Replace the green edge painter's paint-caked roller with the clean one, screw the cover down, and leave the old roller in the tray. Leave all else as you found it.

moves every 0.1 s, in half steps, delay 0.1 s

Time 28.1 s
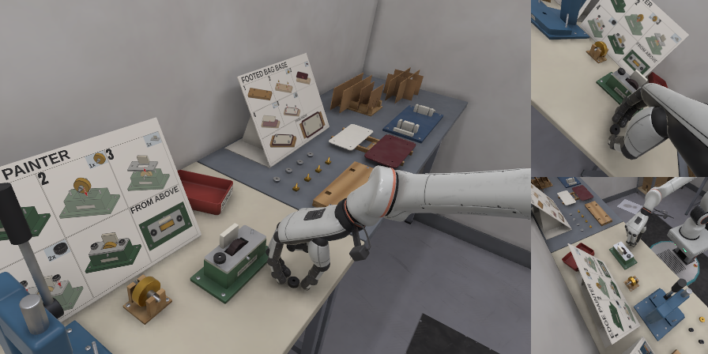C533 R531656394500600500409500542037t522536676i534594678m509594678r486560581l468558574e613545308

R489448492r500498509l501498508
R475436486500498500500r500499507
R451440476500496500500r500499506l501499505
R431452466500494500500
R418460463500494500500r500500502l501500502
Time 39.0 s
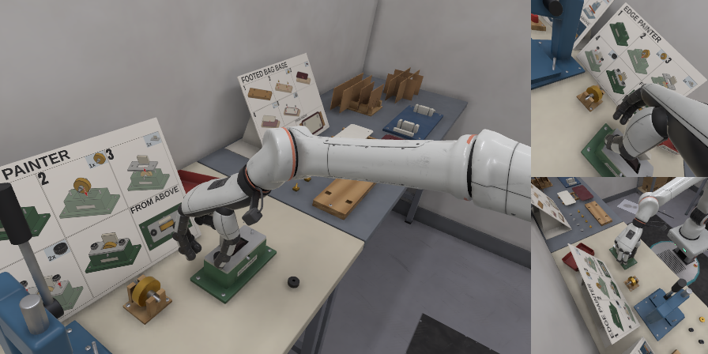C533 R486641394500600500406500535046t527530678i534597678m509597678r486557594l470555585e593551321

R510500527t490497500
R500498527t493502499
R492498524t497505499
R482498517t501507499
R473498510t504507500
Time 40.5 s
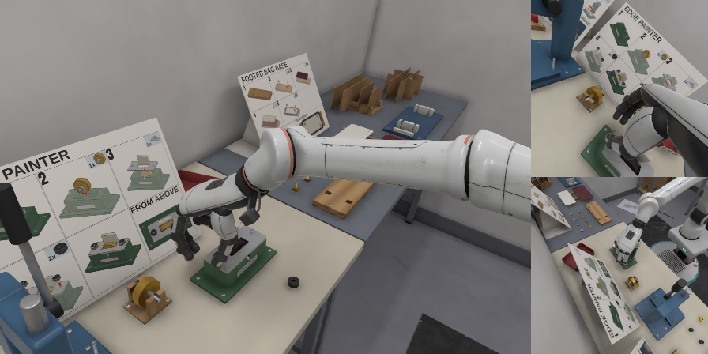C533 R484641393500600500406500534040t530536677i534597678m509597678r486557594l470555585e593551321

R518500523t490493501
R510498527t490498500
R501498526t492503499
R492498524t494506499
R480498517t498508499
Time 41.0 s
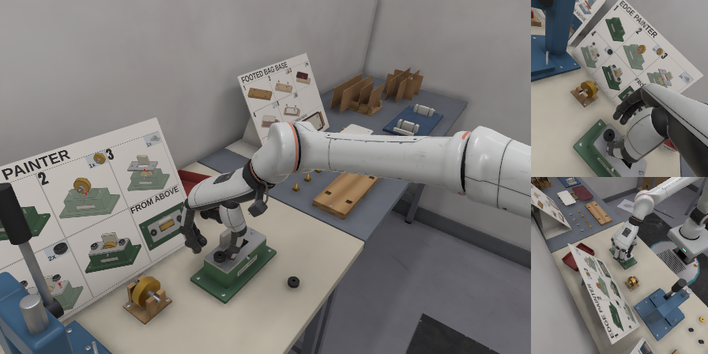C533 R486641399500600500406500534047t518529677i534597678m509597678r486557594l470555585e591552325

R473498510t500507499
R472498497t502507499
R477498480t503505499
R488498469t505504500
R501498466t507501500
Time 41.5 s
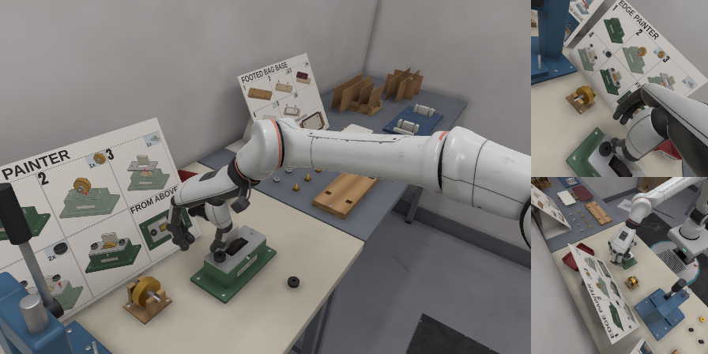C533 R479641398500600500406500534035t516541675i534597678m509597678r486557594l470555585e588554326

R514500471t507496501
R524502475t505493502
R530502487t502489503
R531500498t498488503
R528500509t495490502
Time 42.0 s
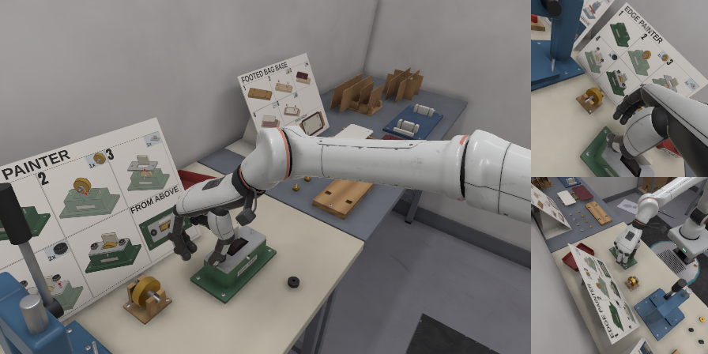C533 R483641392500600500406500534039t528538677i534597678m509597678r486557594l470555585e592551321

R524500518t493493501
R518500523t492498500
R508500526t492503499
R499500524t496505499
R490498523t499506499
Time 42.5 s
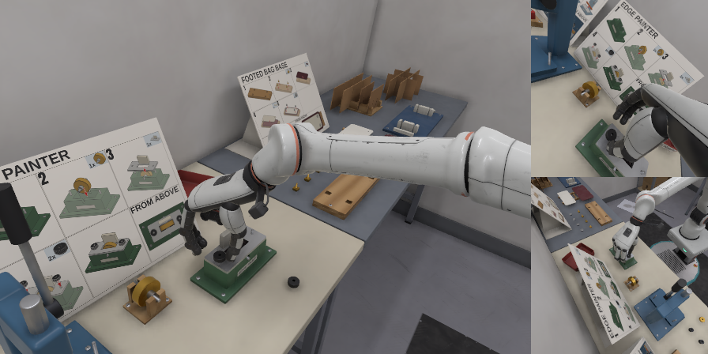C533 R486641398500600500406500534047t518529677i534597678m509597678r486557594l470555585e592552324

R481500516t501507499
R473498510t502506499
R474498495t503505499
R477498480t504503499
R488498469
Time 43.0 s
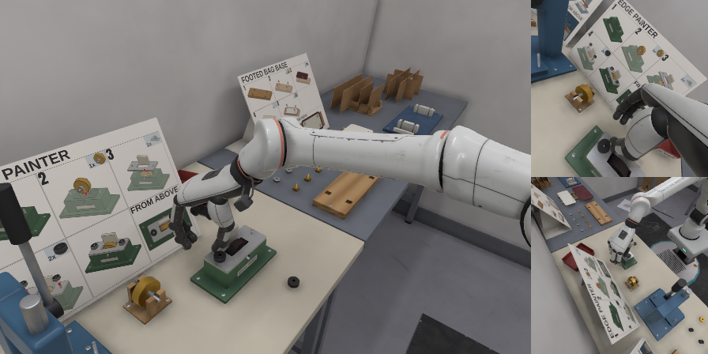C533 R479641399500600500406500534037t518539675i534597678m509597678r486557594l470555585e588554326

R501500466t505498501
R516500469t504495502
R524500478t502492502
R528500489t500489502
R531500498t496489502
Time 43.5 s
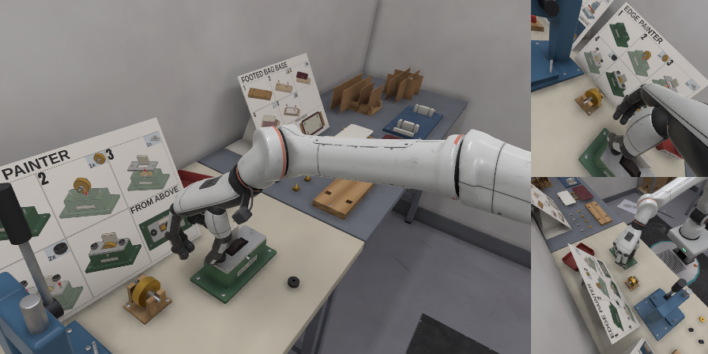C533 R482640393500600501406500534036t527540676i534597678m509597678r486557594l470555585e592551322

R534500505t495490502
R537498508t493494501
R534498505t493499500
R529496502t497503499
R518496499t500505499
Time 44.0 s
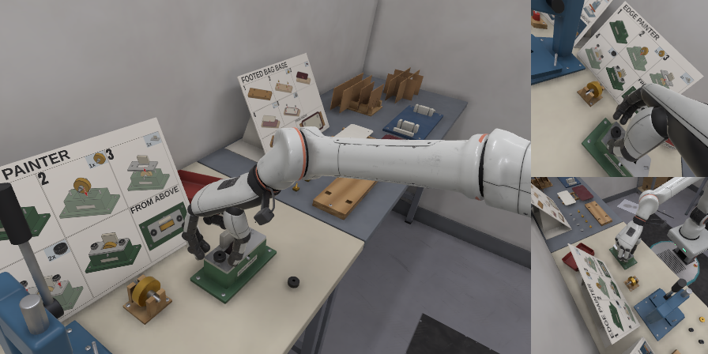C533 R490640394500600500406500534045t519531677i534597678m509597678r486557594l470555585e596549320

Rt502505499
hold
R503498500
Ri500499500m500499500
Rt500504500i500495500m500495500
hold
Rt500504500i500495500m500495500
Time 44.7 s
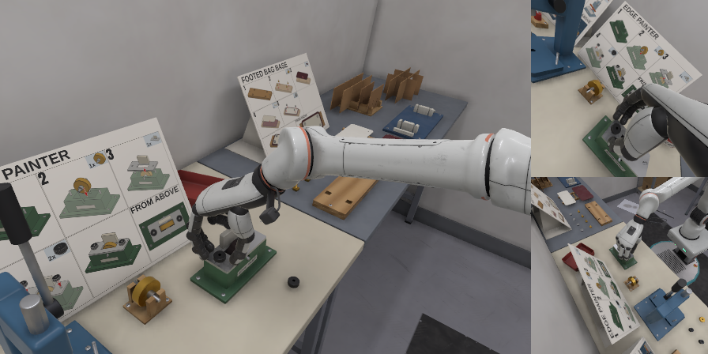C533 R491640393500600500406500534036t521537676i534595678m509594678r486557594l470555585e597549320

Rt500504500i500495500m500495500
Rt500504500i500495500m500495500
Rt500504500i500495500m500495500
Rt500504500i500495500m500495500
Rt500504500i500495500m500495500
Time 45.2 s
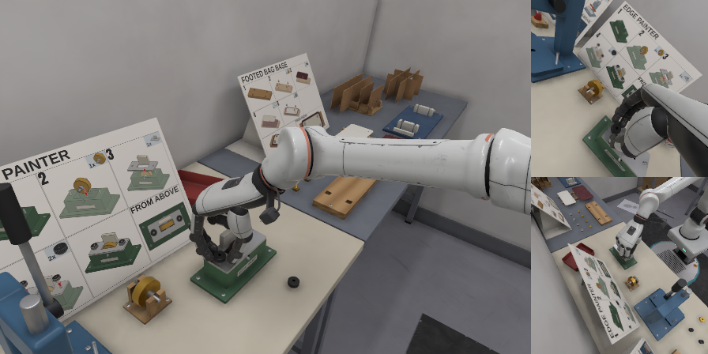C533 R491640393500600500406500534022t522544676i534587678m509587678r486557594l470555585e597549320

Rt500504500i500498500m500494500
Rt500501499m500499499
Rt500506498i499496499m500497498r500500498l500500498
Rt500510497i499494498m500496497r500500496l501500496
Rt500509498i499495498r500500496
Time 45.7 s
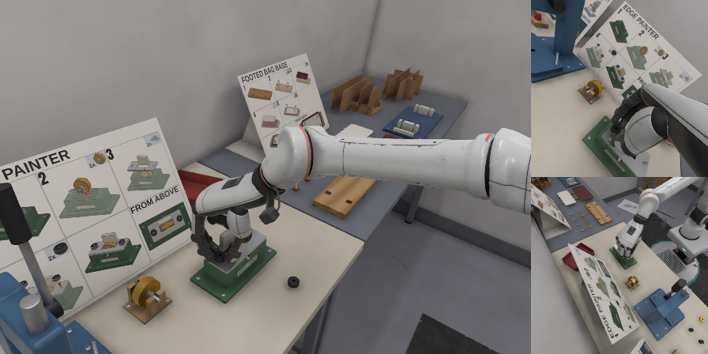C533 R491640393500600500406500534017t522546676i534585678m509584678r486557593l470555584e597549320

Rt501509498i499495498m499495498r500500496l501501496
Rr499500496l501501496
Rt501509498i499495499r499500496
Rt500510498i499494499r500501496l500501497
R503498500500484500500i499494498r500501496l500501497
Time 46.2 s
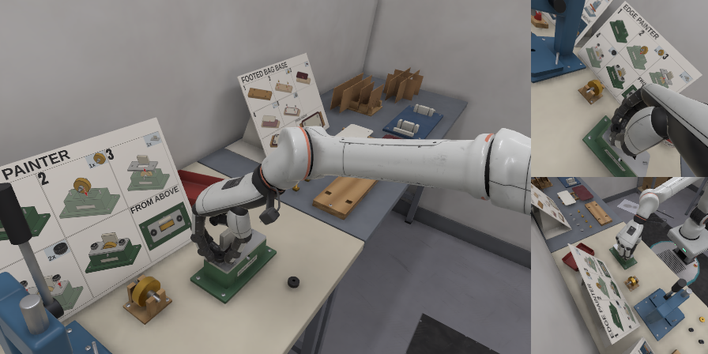C533 R491640393500600500406500534016t522547676i534585678m508583678r486557586l470557578e597549320

R503498500500462500500t500510497r500501496l500501497
R502498501499448502500t500511497i499493498m500494498r500501496l500501497
R502498501499442502500
R501498498499434502500t500512497r499502498l500501498
R501498498497430500500l500501499
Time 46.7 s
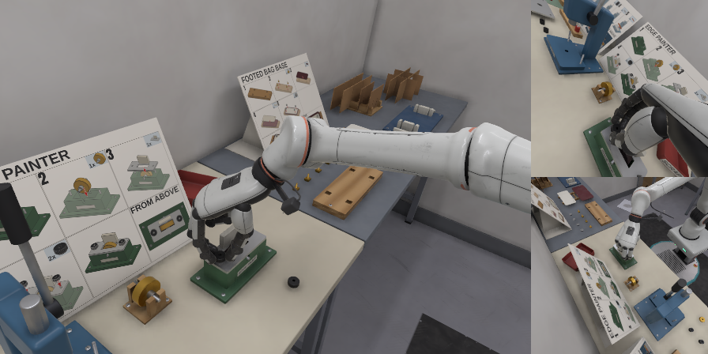C533 R491640393500600501400500494015t522547676i534584678m509583678r486559581l469558573e591553329

R502496501497452500500r499502499
R502492501
R501486498
R501486498
R502484501
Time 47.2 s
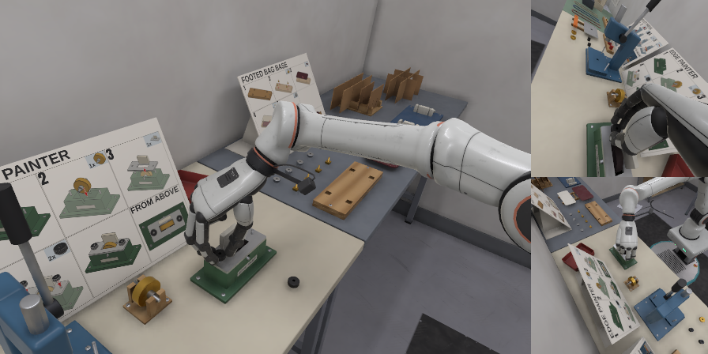C533 R491639393500600500406500466015t521547676i534584678m509583678r485560580l469559572e588557334

R503482500
R512482494
R522484487
R538492479500512500500
R550500473500524500500
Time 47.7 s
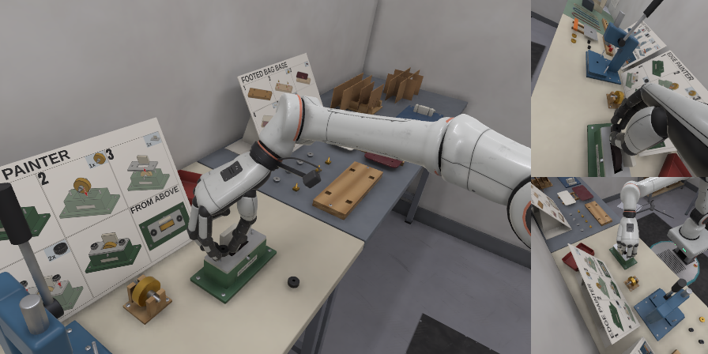C533 R494635392500600500405500468015t521547676i534584678m509583678r485560580l469559572e592553329

R557504470500530500500
R558504469498534499500
R558504469498534499500
R558506469501534498500
R556512469501534498500
